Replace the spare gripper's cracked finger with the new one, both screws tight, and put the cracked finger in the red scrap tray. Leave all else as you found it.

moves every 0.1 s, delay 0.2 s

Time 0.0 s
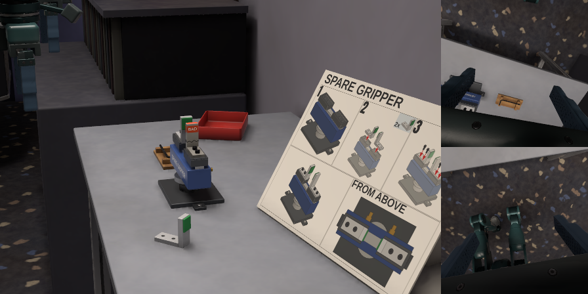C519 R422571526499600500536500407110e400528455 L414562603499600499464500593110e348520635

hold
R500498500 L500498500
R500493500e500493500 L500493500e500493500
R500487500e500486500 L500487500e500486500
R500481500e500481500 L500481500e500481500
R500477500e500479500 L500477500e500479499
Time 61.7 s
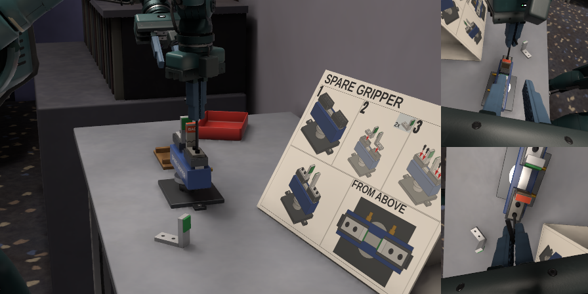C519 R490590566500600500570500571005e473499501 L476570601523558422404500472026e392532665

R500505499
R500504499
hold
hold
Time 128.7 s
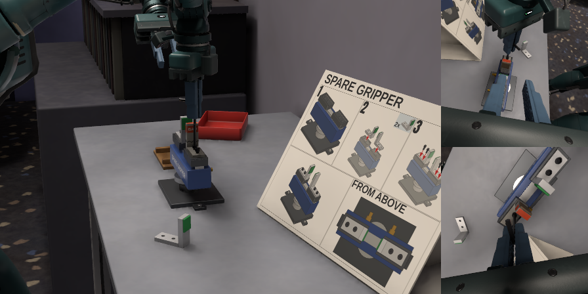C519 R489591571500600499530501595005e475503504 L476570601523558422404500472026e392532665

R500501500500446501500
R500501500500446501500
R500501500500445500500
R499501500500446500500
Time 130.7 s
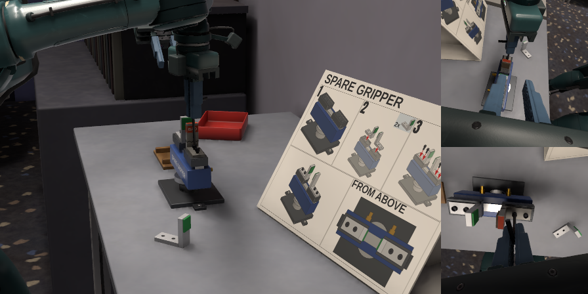C519 R488591571500600500565500424005e486525496 L476570601523558422404500472026e392532666

hold
R500501500500500500500
hold
R500499500
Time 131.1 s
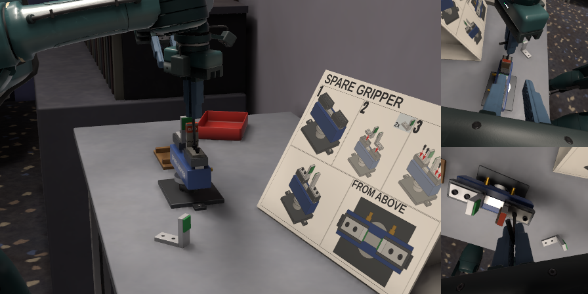C519 R488591571500600500577500437005e486526496 L475570601523558422404500472026e392532665

R499491500
R500480498e498487498
R501471489500503500500e498481488
R503469476500506500500 L500501498501500500494
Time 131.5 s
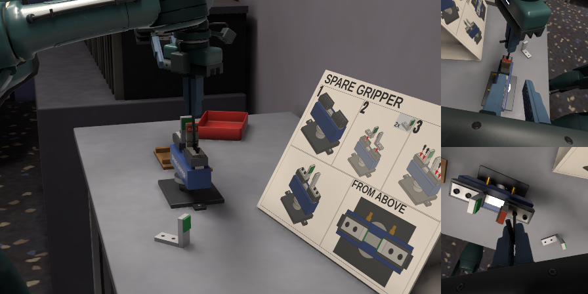C519 R488588571500600500578500437005e486525496 L476570601523558422404500472026e392532665

R506478461500509500500 L504506491506500501500
R507489449500511501500 L508512481513500503500
R508495444500512501500 L512519470521500506500
R508496444500512500500 L515524463527500508500e555464474
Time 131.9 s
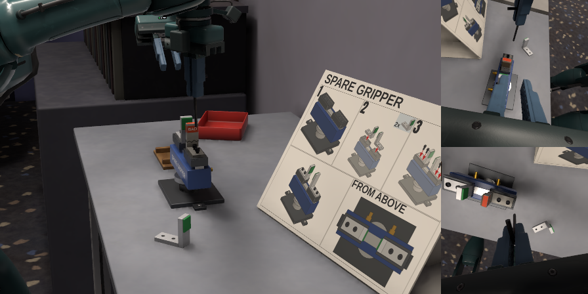C519 R490577558500600500570500429005e486518485 L477572598522563425404500472020e394531665

R508496444499512500500 L516526461529500508500e564459460
R508496443499513500500 L516526461530500508500e566459445
R508496443499513500500 L516525460530500508500
R507496443500512501500e479503452 L515524462529500507500
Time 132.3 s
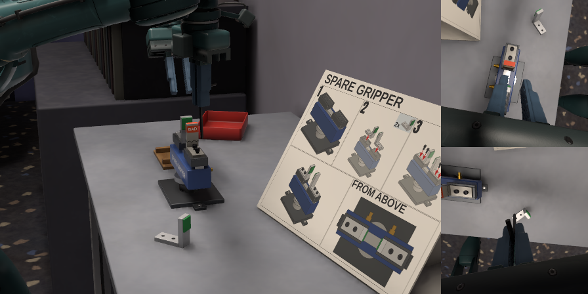C519 R493575533500600500556500417005e483518461 L483583582512589457404500473020e416517654

R507495444500512501500e475504452 L512526468524500506500
R507495445499512500500e474507457 L508527477517500504500
R507496445499512500500e473511461 L503524489509500502500
R508495445499513500500e471512463 L501517496
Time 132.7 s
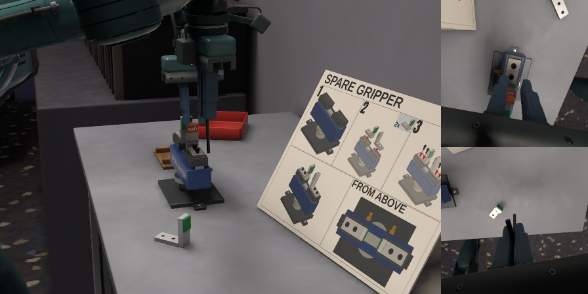C519 R497573508500600501539501408005e474520438 L489594567501600495404500473020e441507623

R507495445500513500500e470511468 L500509499
R507496446500512500500 L500503500
R506497456499509500500
R504497470499507500500
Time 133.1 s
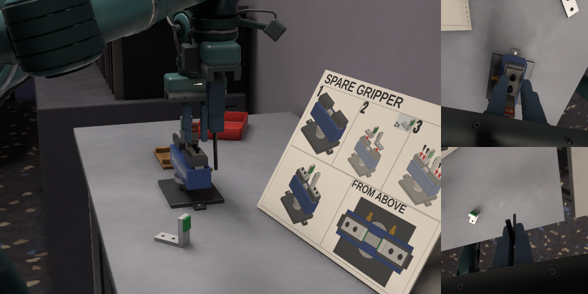C519 R500571483500600501520501402005e461525422 L490601566500600500404500473020e446510615

R502498485
hold
R501500500
hold
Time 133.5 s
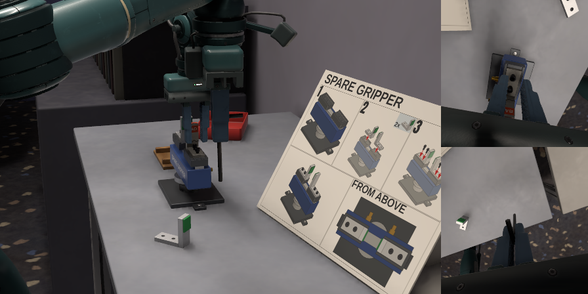C519 R502570472500600500512500401005e453529415 L490601566500600500404500473020e446510615

R500500500 L500501500
L500505501
L501510502
L501512501
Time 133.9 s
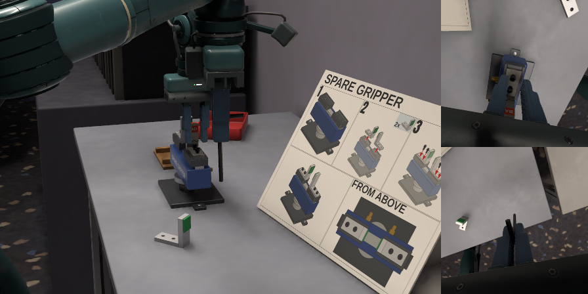C519 R502570472500600500512500401005e454529415 L490601566500600500404500473020e446510615

L501511500
L500506500
hold
hold
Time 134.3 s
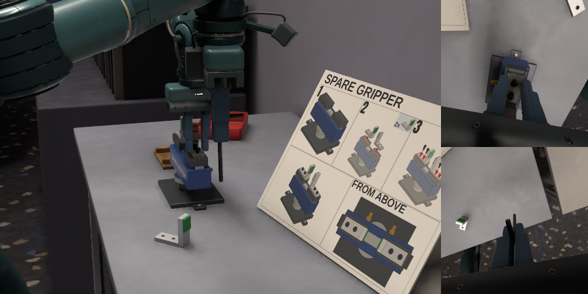C519 R502570472500600500512500401005e453529415 L490605566500600500404500473020e447513615

L500500500500500500480
hold
hold
hold
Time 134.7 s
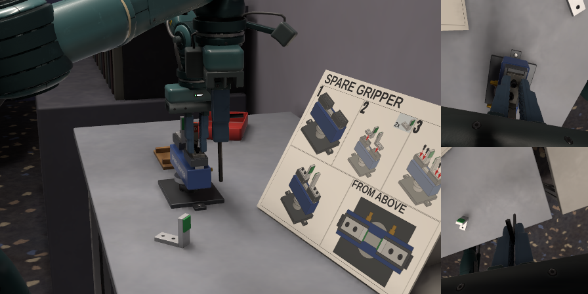C519 R502570472500600500512500401005e453529415 L490606566500600500404500473010e448513615

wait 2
L499490500
L499479499
L499469498
L499465495500503500500
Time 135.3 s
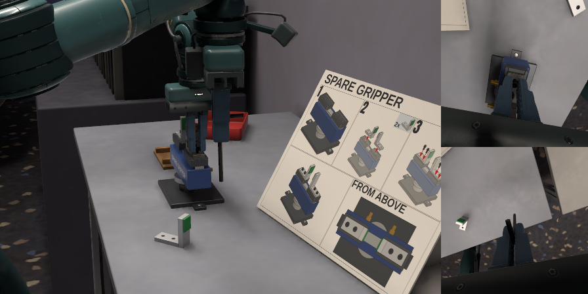C519 R502570472500600500512500401005e453529415 L490604566500600500404500473008e447512615

L496478489501519500500
L493497482501536501500
L491511477500545501500e509511490
L491518474500547500500
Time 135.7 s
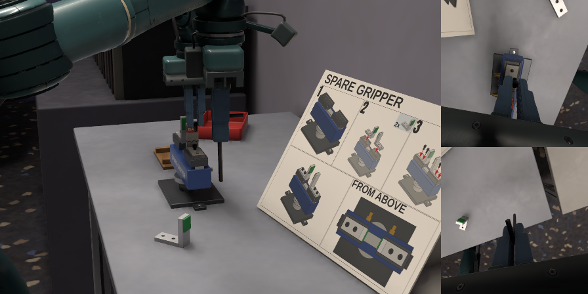C519 R502570472500600500512500401005e453529415 L489592563500600500401501486008e445507616

L490520473500547499500
L489520473500546500500
L489520473500546500500
L490520473500547500500e509517482
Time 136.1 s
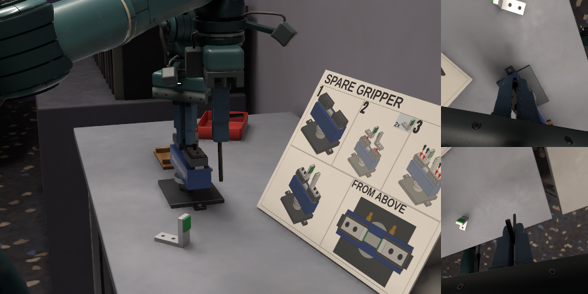C519 R502570472500600500512500401005e453528415 L485599552500600500416500554008e449514611

L490520473500548500500e508516481
L490520473500547500500
L490520473500547500500
L490518474500545500500
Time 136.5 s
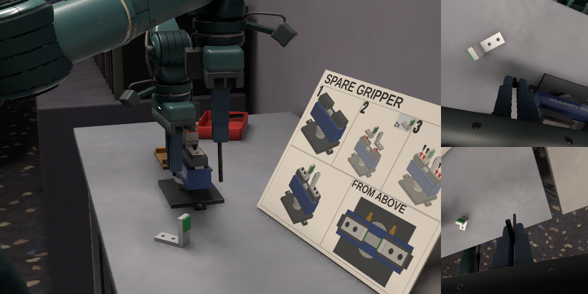C519 R502570472500600500512500401005e453529415 L481608541500600500472500596008e453522603

L492515479500537500500
L494511485500527500500
L497506492499514499500
L499501498499504499500
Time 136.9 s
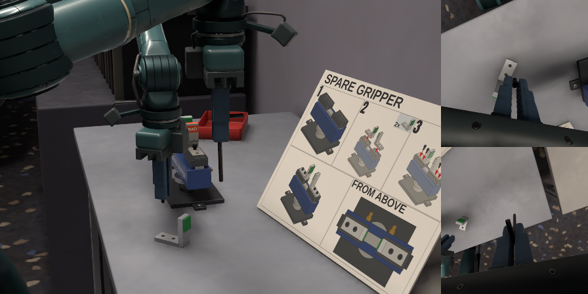C519 R502570472500600500512500401005e453529415 L477615530500600500531500595008e456530594

L500500501
hold
hold
L500500500
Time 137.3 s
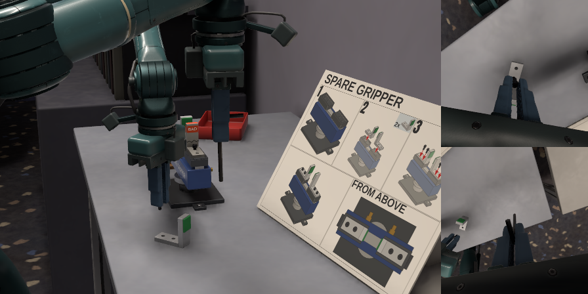C519 R502570472500600500512500401005e453529415 L476617528501600499548500588008e456531593

L500502500
L502511501
L503521502
L502525501
L500525500
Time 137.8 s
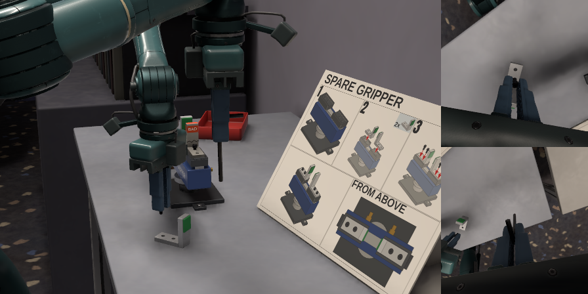C519 R502570472500600500512500401005e453529415 L476621528500600500548500588008e456533593

L500514499500501500500
L500504500
L500500500
hold
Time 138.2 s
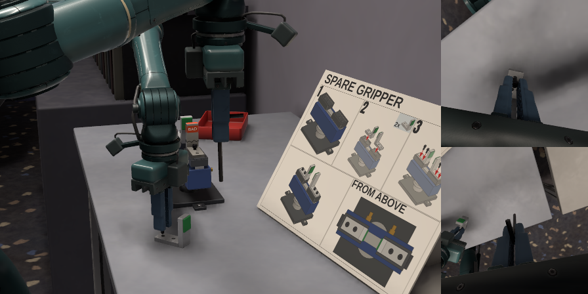C519 R502570472500600500512500401005e453529415 L477629528500600500549500587008e457539591

hold
L500503500
L501505500
L501506500
L500506500
Le501498496
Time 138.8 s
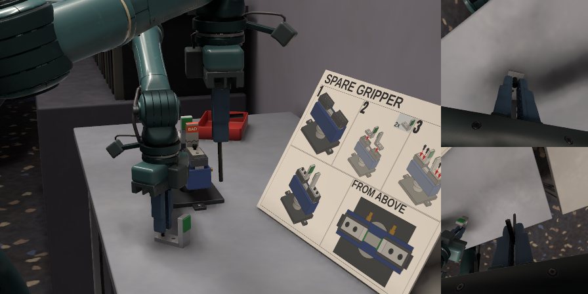C519 R502570472500600500512500401005e453529415 L477630528500600500549500587008e457540591

L500501500
hold
hold
L500500500500500500511
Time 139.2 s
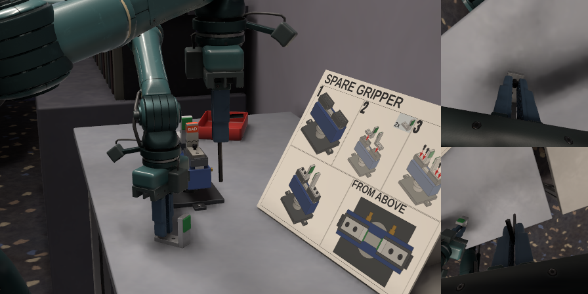C519 R502570472500600500512500401005e453529415 L477632528500600500549500587008e457539590

hold
hold
hold
L500494500
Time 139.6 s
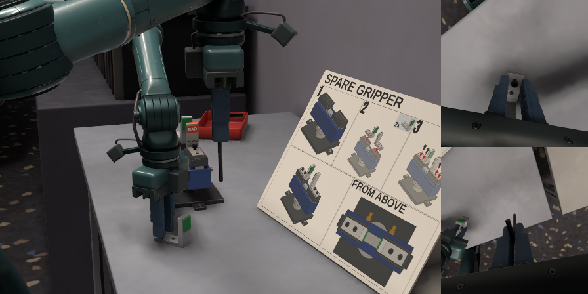C519 R502570472500600500512500401005e453529415 L477632528500600500549500587019e457539590

L500484500
L501474504500492500500
L503467513500480500500
L506465522500467501500
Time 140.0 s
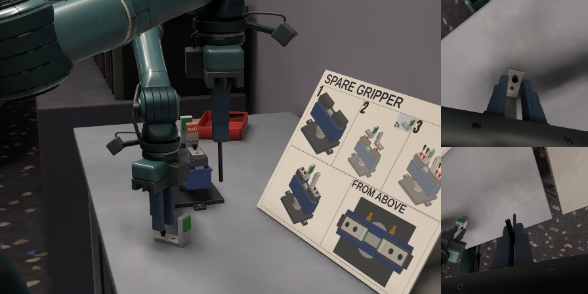C519 R502570472500600500512500401005e453529415 L477627528500600500547500588019e457537591

L509467529500456501500
L509470532500450500500
L509470534500448500500e490473525
L509470534500448501500e488473524
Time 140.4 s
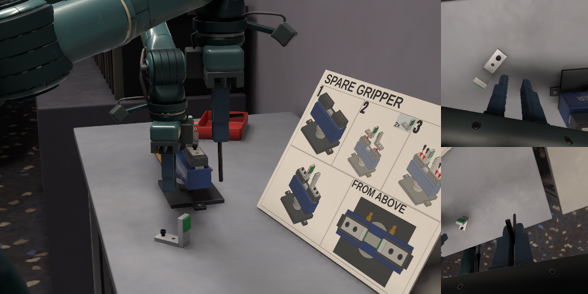C519 R502570472500600500512500401005e453529415 L480612538500600500493500600019e455527600

L510470534500448501500e486475523
L509471533500449500500e485476521
L509471533500449500500e484477519
L510471532500448500500e484478517
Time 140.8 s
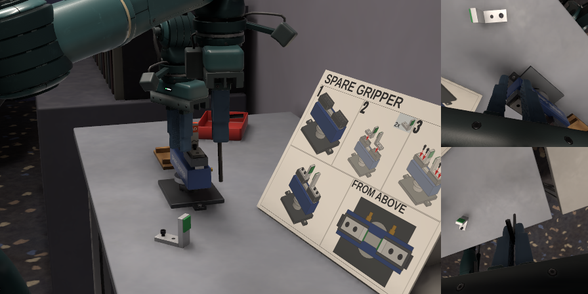C519 R502570472500600500512500401005e453529415 L484598553500600500424500565019e449515611

L510474531500448500500e484480514
L508486527500456500500e488486510
L505505519500472500500
L503520511500485500500
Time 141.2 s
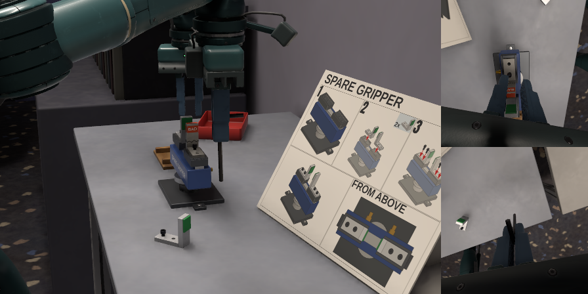C519 R502570472500600500512500401005e453528415 L488587567500600500400500492019e442505619

L501529504
L500529500
L500522499500500500500
L500514500
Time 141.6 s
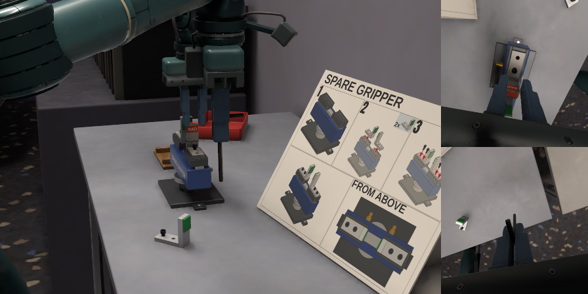C519 R502570472500600500512500401005e453529415 L489596571500600500404500472019e442507621

L500506500
hold
hold
L500505500
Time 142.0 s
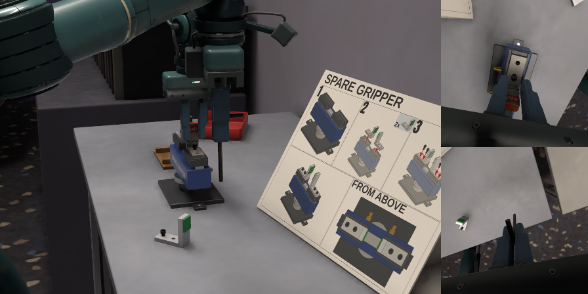C519 R502570472500600500512500401005e453529415 L489601571500600500404500472019e444511620

L500510500
L500512500
L500510500
hold
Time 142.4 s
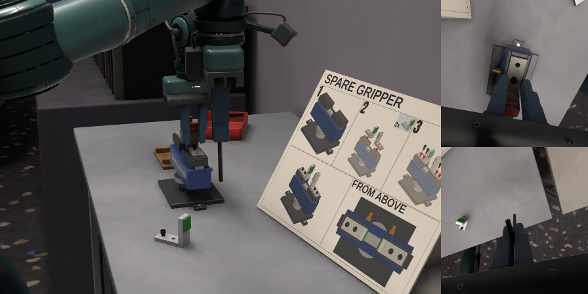C519 R502570472500600500512500401005e453529415 L489603571500600500404500472019e445512620

hold
L501500500500500500480
hold
hold
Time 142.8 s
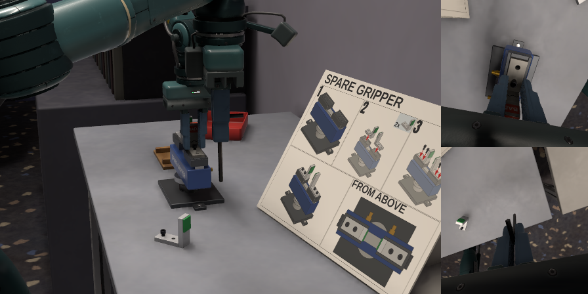C519 R502570472500600500512500401005e453529415 L489606571500600500404500472019e446513620

hold
hold
hold
L500490500
L500477500e494486501
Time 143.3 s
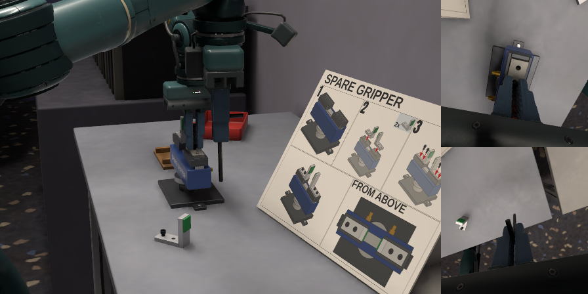C519 R502570472500600500512500401005e453529415 L489606571500600500404500472008e446514620

L499464500e490480502
L499457499500501500500e488479503
L499460495500507500500e491483500
L498470488500516501500
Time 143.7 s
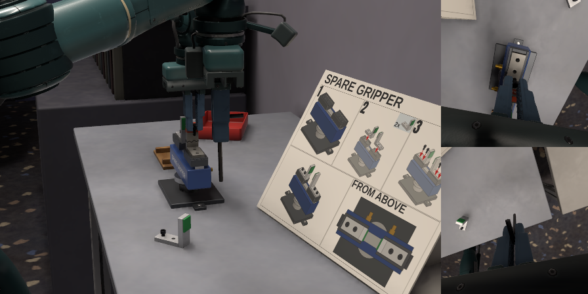C519 R502570472500600500512500401005e453528415 L489594571500600500404500472008e443508620

L496493478501532501500
L495515470501545500500
L495526466500551500500
L495528464499552500500e517522480
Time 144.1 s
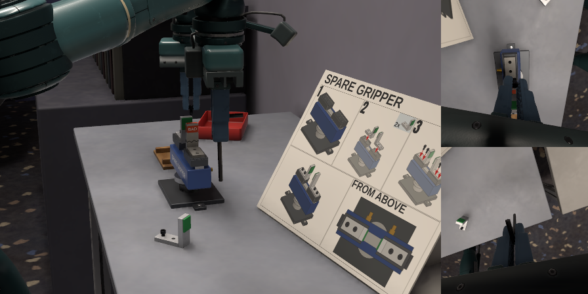C519 R502570472500600500512500401005e453529415 L487586564500600501400500509008e442504619

L494528464499552500500e516521477
L493529464500553499500
L494529464500553499500
L495528465500552500500
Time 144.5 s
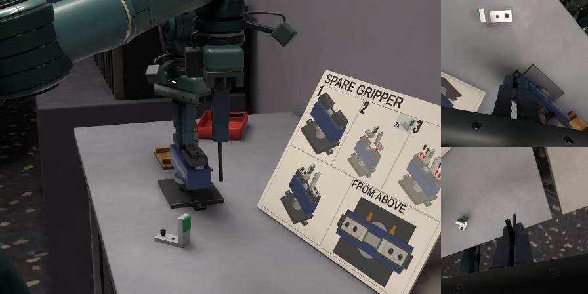C519 R502570472500600500512500401005e453529415 L485596550499600500430500571008e450514610

L494528464500553500500
L494527465500551499500
L495522473500541499500
L497516481500529500500
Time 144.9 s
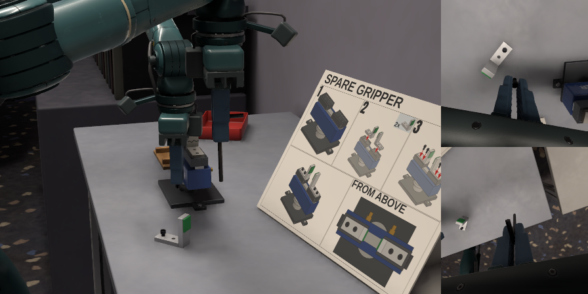C519 R502570472500600500512500401005e453528415 L482611532500600500514500599008e455527598

L498508490500516500500
L499502497
hold
hold
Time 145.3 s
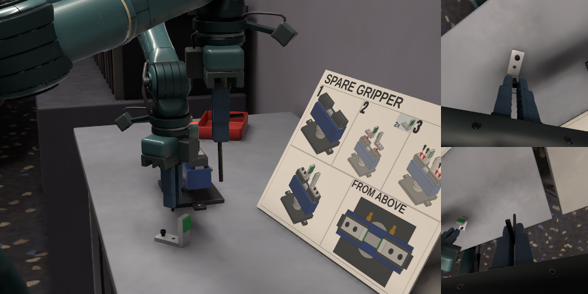C519 R502570472500600500512500401005e453528415 L481617525500600500549500587008e456534590

L500505500e500500498
L501512500e500502496
L501518500e500509498
L500522500
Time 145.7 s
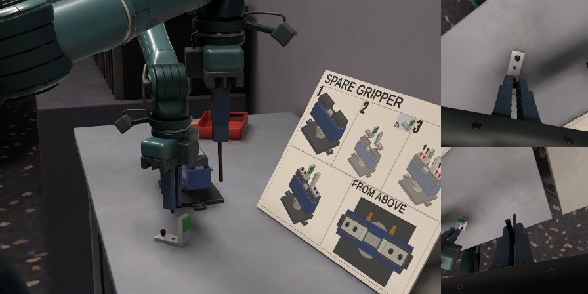C519 R502570472500600500512500401005e453528415 L481618525500600500548500587008e456534590

L500523500
L500521500
L500515500
L500509500
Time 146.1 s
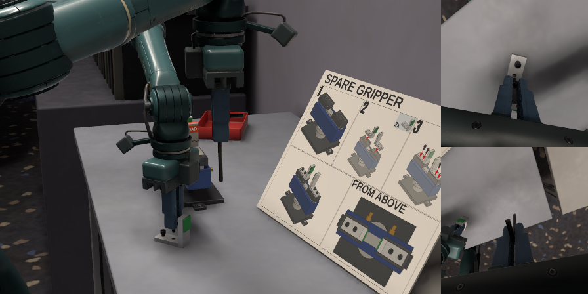C519 R502570472500600500512500401005e453528415 L481627525500600500548500588008e457539588

L500504500
hold
L500500500
hold
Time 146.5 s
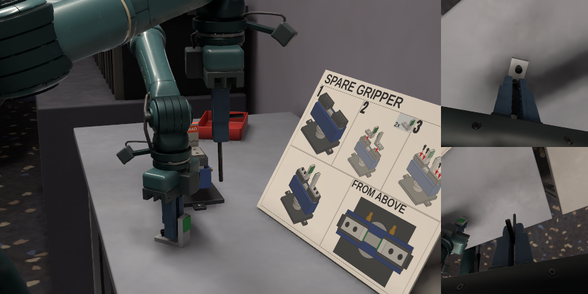C519 R502570472500600500512500401005e453528415 L481631525500600500548500588008e457542587

L500500500500500500511
hold
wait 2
L500498500
L500490500
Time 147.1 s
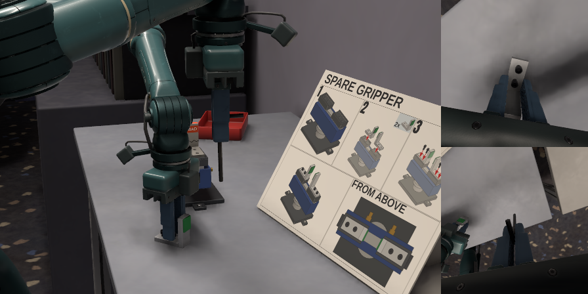C519 R502570472500600500512500401005e453528415 L481631525500600500548500588019e457542587

L500480500
L500469501
L500461502499499500525
L500460508499491500500
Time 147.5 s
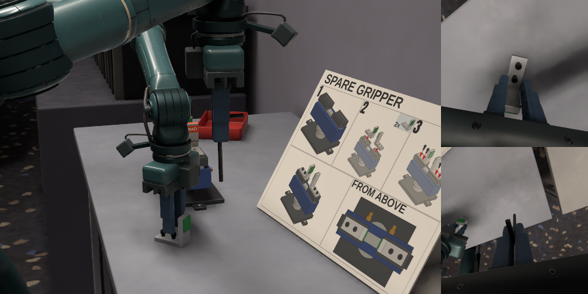C519 R502570472500600500512500401005e453528415 L481627525500600500548500587019e457539588

L501466516498481500500
L503474526495468500500e494477532
L503481534493458501500e491479539
L504484537492454502500
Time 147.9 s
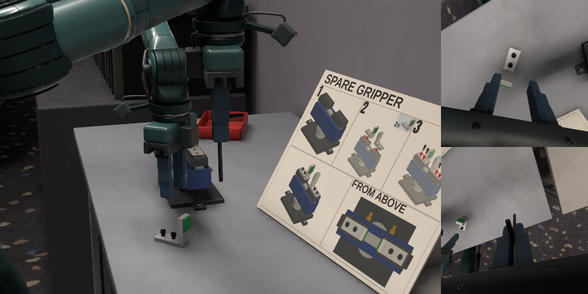C519 R502570472500600500512500401005e453528415 L482610529501600498535501594043e456529595

L504485538492453503500
L503486538492453504500
L503486538491453505500e480488539
L504485537491454507500e478489536
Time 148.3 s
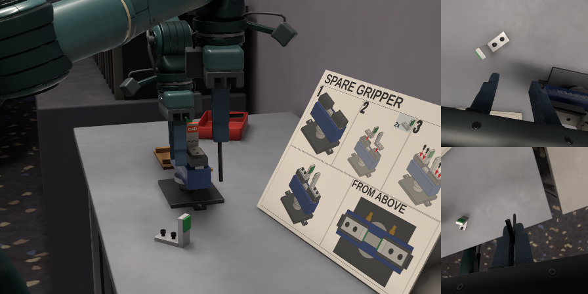C519 R502570472500600500512500401005e453528415 L483603543503599489477511597044e450521614

L504485538491454508500e476492535
L503485538490455509500e475494533
L504484538490455510500e473494532
L503485537490455511500e474496528
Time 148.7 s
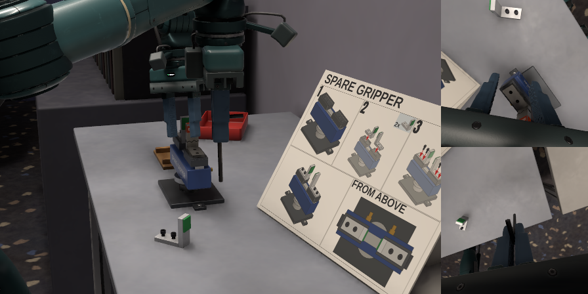C519 R502570472500600500512500401005e453529415 L484597559506598479418517555044e440516631

L504488533490459511500e476498523
L503499519494474508500
L502508505498490503500
L501508499
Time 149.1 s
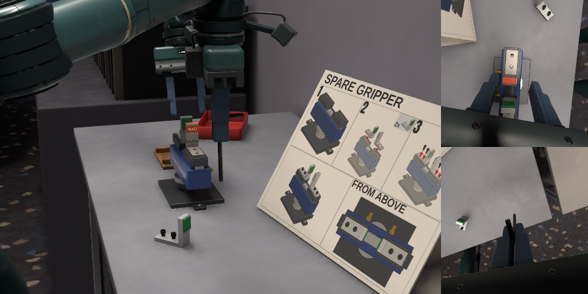C519 R502570472500600500512500401005e453529415 L486589577509594468402503480044e429515644

hold
hold
L501512497500501500500
L501524494
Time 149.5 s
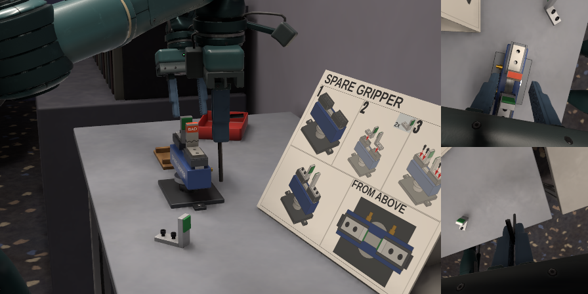C519 R502570472500600500512500401005e453529415 L487592579510594467404500472044e429516644

L501527492
L502522492
L502513495
hold
